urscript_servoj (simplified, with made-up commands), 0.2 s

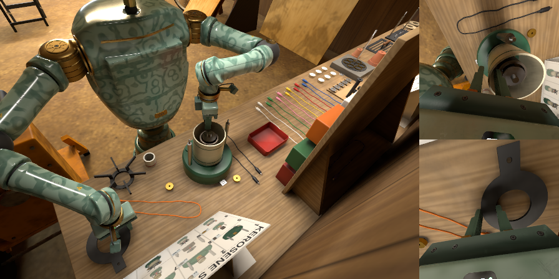R joints 85 54 -103 92 -120 82 16, 480 -330 12, 0 0 -100, 0 -100 0, 31. L joints 93 28 -82 118 -131 120 108, 376 78 188, 1 0 -100, 86 -50 1, 24. Torso joints 378. Base. Camera 782 -257 746, -47 41 -78, 60 80 6
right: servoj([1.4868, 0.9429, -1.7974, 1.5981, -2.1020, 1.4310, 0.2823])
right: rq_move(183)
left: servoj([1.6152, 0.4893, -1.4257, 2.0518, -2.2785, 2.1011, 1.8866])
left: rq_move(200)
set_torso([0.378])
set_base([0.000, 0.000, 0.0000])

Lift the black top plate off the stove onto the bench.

right: servoj([1.4851, 0.9425, -1.7973, 1.5979, -2.1021, 1.4297, 0.2830])
right: rq_move(149)
left: servoj([1.6166, 0.4878, -1.4257, 2.0478, -2.2773, 2.1017, 1.8840])
left: rq_move(255)
set_base([0.000, 0.000, 0.0001])
